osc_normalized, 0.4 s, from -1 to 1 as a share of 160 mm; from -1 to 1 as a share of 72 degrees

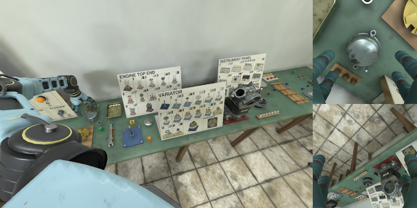R 419 -339 1137, 34 0 -94, 0 100 0, 112, tips 19 -66 131, 19 66 131, -19 66 131, -19 -66 131. L 285 677 875, 0 -1 -100, -99 10 0, 88, tips 19 52 131, 19 -52 131, -19 -52 131, -19 52 131. Base. Head 31 49. Camera 119 42 1465, 56 34 -75, 52 -85 0

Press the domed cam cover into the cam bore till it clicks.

[-0.002, -0.001, 0.001, 0.000, 0.000, 0.000, -1.00, 0.000, 0.000, 0.000, 0.000, 0.000, 0.000, 0.000, 0.000, 0.000, 0.000, 0.000, 0.000, 0.025, 0.003, -0.056, 0.002, 0.002, -0.019, -0.58, 0.000, 0.000, 0.000, 0.000, 0.000, 0.000, 0.000, 0.000, 0.000, 0.000, 0.000, 0.000, 0.000, 0.000, 0.000, 0.000, 0.000]
